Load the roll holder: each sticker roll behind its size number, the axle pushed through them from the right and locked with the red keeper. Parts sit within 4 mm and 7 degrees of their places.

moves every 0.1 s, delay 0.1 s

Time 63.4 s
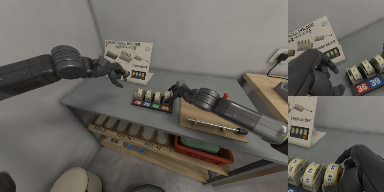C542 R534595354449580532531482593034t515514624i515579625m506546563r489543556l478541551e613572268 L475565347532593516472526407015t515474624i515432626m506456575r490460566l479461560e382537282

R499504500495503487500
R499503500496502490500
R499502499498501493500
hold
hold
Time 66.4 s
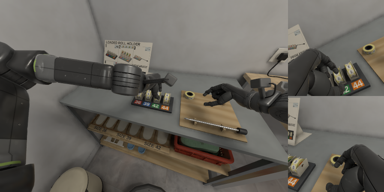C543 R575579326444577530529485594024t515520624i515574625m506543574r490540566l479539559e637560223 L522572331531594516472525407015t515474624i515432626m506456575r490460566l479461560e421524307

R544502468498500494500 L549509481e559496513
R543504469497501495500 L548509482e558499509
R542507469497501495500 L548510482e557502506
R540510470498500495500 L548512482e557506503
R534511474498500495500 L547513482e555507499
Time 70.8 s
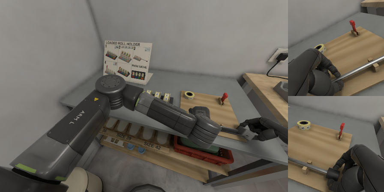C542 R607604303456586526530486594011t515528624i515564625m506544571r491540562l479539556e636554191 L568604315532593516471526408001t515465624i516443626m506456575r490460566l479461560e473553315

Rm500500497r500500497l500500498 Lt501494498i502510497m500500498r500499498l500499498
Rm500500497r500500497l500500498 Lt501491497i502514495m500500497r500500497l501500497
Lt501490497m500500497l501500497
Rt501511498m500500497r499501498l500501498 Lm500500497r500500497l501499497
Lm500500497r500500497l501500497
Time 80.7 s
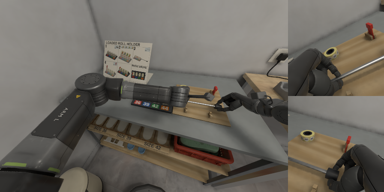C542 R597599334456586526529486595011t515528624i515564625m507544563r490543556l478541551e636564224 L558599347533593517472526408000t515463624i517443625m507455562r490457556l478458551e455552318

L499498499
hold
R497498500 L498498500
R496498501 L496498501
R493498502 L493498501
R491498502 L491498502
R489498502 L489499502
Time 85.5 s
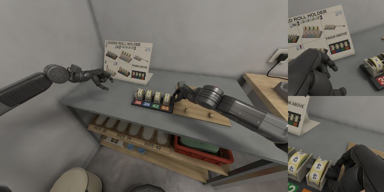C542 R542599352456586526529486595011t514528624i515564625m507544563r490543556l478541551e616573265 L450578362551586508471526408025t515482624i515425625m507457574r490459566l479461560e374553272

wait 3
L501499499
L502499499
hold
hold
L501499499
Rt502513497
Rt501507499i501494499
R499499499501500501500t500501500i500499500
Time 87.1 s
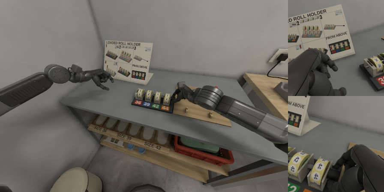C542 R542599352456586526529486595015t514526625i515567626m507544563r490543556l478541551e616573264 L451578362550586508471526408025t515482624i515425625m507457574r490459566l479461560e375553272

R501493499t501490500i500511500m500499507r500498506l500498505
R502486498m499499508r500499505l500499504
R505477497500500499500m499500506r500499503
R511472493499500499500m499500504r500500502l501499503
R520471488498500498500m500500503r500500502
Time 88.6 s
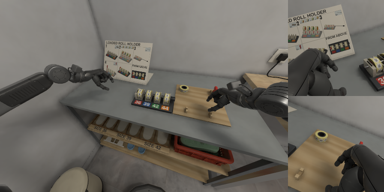C542 R583592330469593518531492595030t514515625i515578626m506543574r490540566l479539559e636562232 L451578362550586508471526408025t515482624i515425625m507457574r490459566l479461560e374553272

R509505494499500499500
R504502497
hold
hold
hold
hold
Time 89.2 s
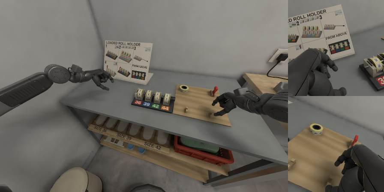C542 R587594328470594517531493595030t514515625i515578626m506543574r490540566l479539559e636562230 L451578362550586508471526408025t515482624i515425625m507457574r490459566l479461560e374553272

hold
R501499499
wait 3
R500503499
R500508499
R501514499500501501500
R501518499
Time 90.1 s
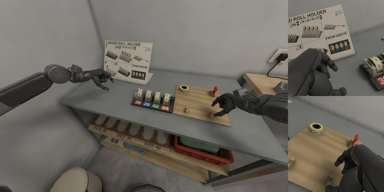C542 R587597328470594517531493595030t514515625i515578626m506543574r490540566l479539559e636564229 L451578362550586508471526408025t515482624i515425625m507457574r490459566l479461560e374553272

R501519498
R500516499
R500511499
R500506499e500499500
hold
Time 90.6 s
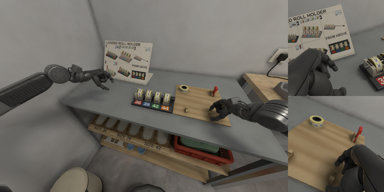C542 R587605327469594517532493595030t514515625i515578626m506543574r490540566l479539559e636566228 L451578362550586508471526408025t515482624i515425625m507457574r490459566l479461560e374553272

hold
hold
Rt501503500i500496500
Rt501509500i500491500
Rt500512500i500487500
Rt500512500i500493500
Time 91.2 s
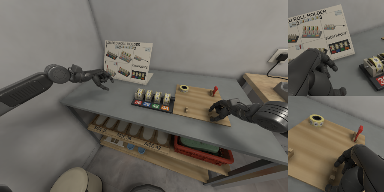C542 R587606327469594517532493595022t515521625i515572626m506543574r490540566l479539559e636565228 L451578362550586508471526408025t515482624i515425625m507457574r490459566l479461560e374553272

Rt500504500i500493500
Rt500500499i500495499
Rt500506498i501489497m500500499r500500499l500501499
Rt501514496i502483495m500500497r500500497l501500497
Rt502518495i503482494
R500499497m500500497r500500497l501500497
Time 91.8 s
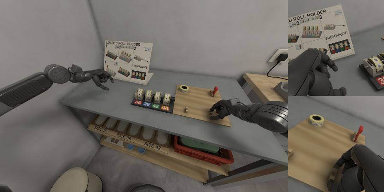C542 R587606327469594517532493595013t515526624i515566626m506543572r490540564l479539558e636565228 L451578362550586508471526408025t515482624i515425625m507457574r490459566l479461560e374553272

R501499495t502518495m500500497r500500497l500500497
R502499491m500500497
R503499487t501517495m500500497r500500497l500500498
R503498484m500500497r500500497l500501498
R504499482
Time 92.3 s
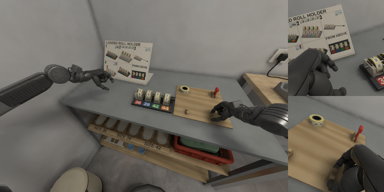C542 R588606323469594517532493595013t515527624i515566625m506543568r491540560l479539554e637564223 L451578362550586508471526408025t515482624i515425625m507457574r490459566l479461560e374553272

R504499481i502482494m500500497r499501498l500501498
R504499481
R503499481
R503499482m500501498r500501499l500501499
R504499483
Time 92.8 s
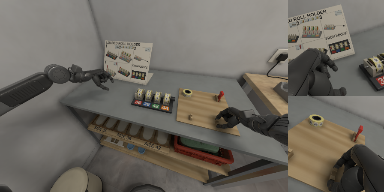C542 R590606314469594517532493595013t515527624i515566625m507543564r490541557l478540552e638562214 L451578362550586508471526408025t515482624i515425625m507457574r490459566l479461560e374553272

R503499486
R502499489m500501500r500502499l500501500
R501499493
hold
hold
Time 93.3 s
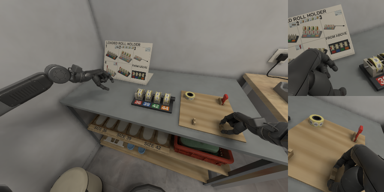C542 R591606309469594517532493595014t515527624i515566625m507545563r490543556l478542551e639560209 L451578362550586508471526408025t515482624i515425625m507457574r490459566l479461560e374553272

hold
Rt501509498i502491498
R500499499501500501500t500501500i500500501
Rt500499500i500501500
R500499499500500500500t500498500i500501500
Rt500498500i500501499
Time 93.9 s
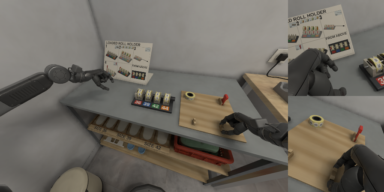C542 R591606309469593517532493595017t515525624i515568626m507545563r490543556l478542551e639560208 L451578362550586508471526408025t515482624i515425625m507457574r490459566l479461560e374553272

R500498500t500497500i500502500
R500494499t500494500i500507499m500499504r500498504l501498502
R500489499t500495500i500506500m500500506r500499504l500499503
R500479499t500497500m500500506r500498507l501498505
R501470500500500499500m500500506l500499504
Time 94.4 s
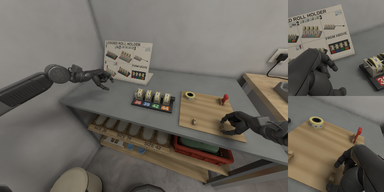C542 R591601309469593517532493595025t515519624i515575625m507545568r490541560l478540554e639559208 L451578362550586508471526408025t515482624i515425625m507457574r490459566l479461560e374553272

R504462505501500498500m500499505r500499505
R507459511501500498500m500499504r500500502l500500502
R513463520502501497500r500500502
R519469529502501496500l500500502
R524477537502501495500e498498530
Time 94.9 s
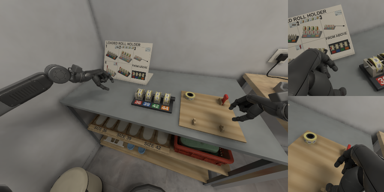C542 R597582317474594520532489594025t515519624i515575626m507543574r490540565l478540558e639558217 L451578362550586509471526408025t515482624i515425625m507457574r490459566l479461560e374553272

R527484542503501494500r500500501l501500501e497498531
R528491544504501494500
R528497543504501495500
R526501538503501495500l500499501
R522505532503501495500
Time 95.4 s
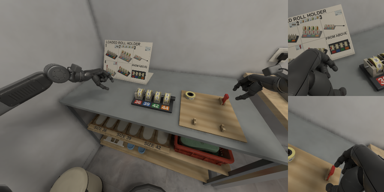C543 R611578340483595524532482593025t515519624i515575626m507543574r490540566l479539559e636558232 L451578362550586508471526408025t515482624i515425625m507457574r490459566l479461560e374553272

R514505522
R509505513
R505503505501501499500
hold
hold
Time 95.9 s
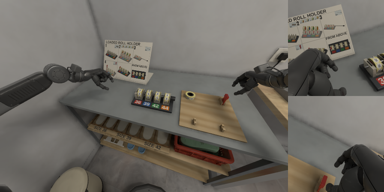C543 R616580347486595526532479592025t515519624i515575626m507543574r490540566l479539560e634559237 L451577362550586508471526408025t515482624i515425625m507457574r490459566l479461560e374553272

hold
R499504500
R498509502
R497517504
R497522504
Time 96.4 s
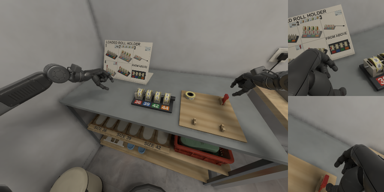C543 R615584348486595527532479592025t515519624i515575626m507543574r490540566l479539560e634560238 L451578362550586508471526408025t515482624i515425625m507457574r490459566l479461560e374553272

R498522502
R499518501
R500512500
R500507499
hold
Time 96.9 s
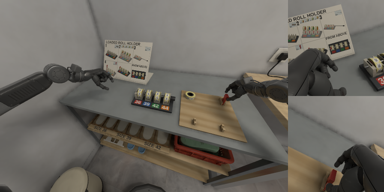C543 R614593349486595527532479592025t515519624i515575626m507543574r490540566l479539560e634564238 L451578362550586508471526408025t515482624i515425625m507457574r490459566l479461560e374553272

R500500499
hold
R500499499500499500500
hold
hold
Rt500502500i500497500
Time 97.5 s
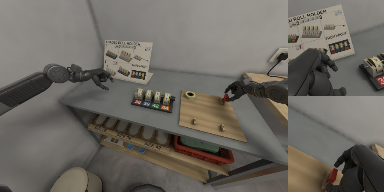C543 R614594349486595526531479593025t515519624i515575626m507543574r490540566l479539560e634564237 L451578362550586508471526408025t515482624i515425625m507457574r490459566l479461560e374553272

Rt500508500i500491500
Rt500511500i500488500
Rt500502500i500497499
Rt501505499i501494498m500500499r500500498l500501498
Rt501509498i502490497m500500497r500500497l501500497
R500498499t501511498l501500497
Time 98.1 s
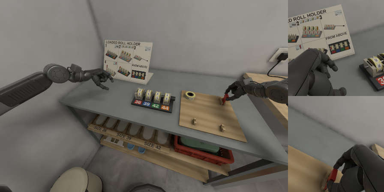C543 R614594349486595526531479593015t515525624i515567625m507544573r490540565l479539559e634564237 L451578362550586508471526408025t515482624i515425625m507457574r490459566l479461560e374553272

R500495499t501511497i501490498m500500497r500500497l501501497
R499491499t501512497m500500497r500500497l501500497
R495483500m500500497r500500497l500500498
R488476501m500500497r500500497l500500498
R475473503
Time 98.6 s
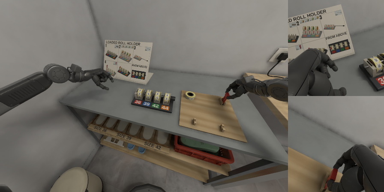C543 R613589349486595526532479593014t515526624i515567625m507544568r490540561l479539555e633562239 L451577362550586508471526408025t515482624i515425625m507457574r490459566l479461560e374553272

R464474505t501510498m500500497r500501497l500501498
R455478507
R448483508499500500500m500500497l500501498e486491529
R444487508m500501498r499501498e483491531
R445489508
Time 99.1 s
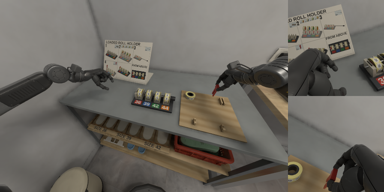C542 R591578353486596526531480593014t515526624i515567625m507544564r491541557l479541552e627558253 L451578362550586508471526408025t515482624i515425625m507457574r490459566l479461560e374553272

R444491508500499501500
R444492508499499501500
R445494508t501511497m500501499r500502499l500501500
R445494508
R444495508
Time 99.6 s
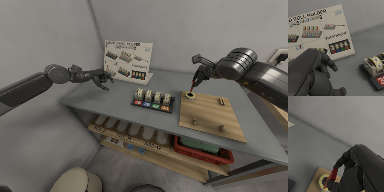C542 R561574358485596524531481593015t515526624i515567625m507545563r490543556l478541551e613555270 L451578362550586508471526408025t515482624i515425625m507457574r490459566l479461560e375553272

R444495508
R444496508500499500500
R444497508
R444498508499500501500
R445498508
